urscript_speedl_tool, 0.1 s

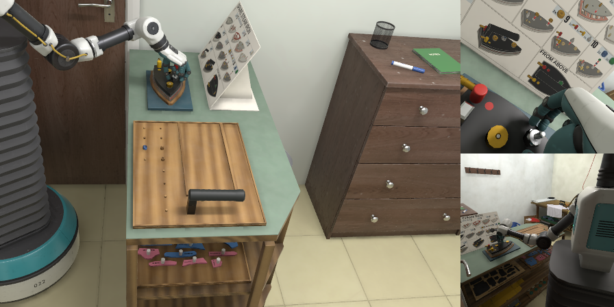R -90 910 1602, 0 100 0, 99 0 11, 32, tips 15 23 124, 24 69 125, 6 71 125, -10 40 66, -22 39 60. Base. Camera 979, 8 61 79, 99 -13 0

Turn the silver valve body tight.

speedl(in_tool([0.000, 0.000, 0.000, 0.01, 0.00, -0.87]), a=5)
rq_move(160)
set_thumb([0.000, 0.000, 0.000])
set_index([0.000, 0.000, 0.000])
set_middle([0.000, 0.000, 0.000])
set_ring([0.000, 0.000, 0.000])
set_little([0.000, 0.000, 0.000])
set_base([0.000, 0.000, 0.00])
